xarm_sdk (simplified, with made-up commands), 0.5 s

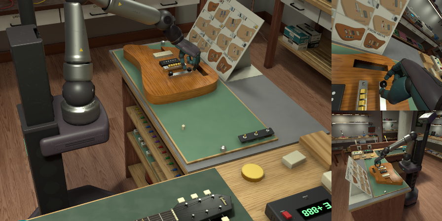R 536 59 944, -1 -1 -100, 89 -46 -1, 12, tips 15 28 124, 15 67 126, 7 43 69, -10 41 62, -21 39 57. Base. Camera -184 -1321 1831, 33 74 -58, 92 -39 2
arm.set_servo_cartesian([536.1, 59.5, 944.4, -179.6, 0.7, 62.4])
arm.set_gripper_position(108)
arm.move_thumb(15.1, 27.8, 124.1)
arm.move_index(15.5, 66.8, 125.9)
arm.move_middle(6.7, 43.1, 69.1)
arm.move_ring(-10.0, 41.0, 61.6)
arm.move_little(-21.3, 39.5, 56.8)
base.move(0.0, 0.0, 0.0)

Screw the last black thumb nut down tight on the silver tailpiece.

arm.set_servo_cartesian([535.6, 59.3, 946.3, -179.8, 0.2, 105.8])
arm.set_gripper_position(112)
arm.move_thumb(15.1, 28.1, 124.1)
arm.move_index(15.4, 66.7, 125.8)
arm.move_middle(6.7, 43.4, 73.8)
arm.move_ring(-9.9, 41.0, 64.6)
arm.move_little(-21.3, 39.5, 58.8)
base.move(-0.1, 0.0, 0.0)
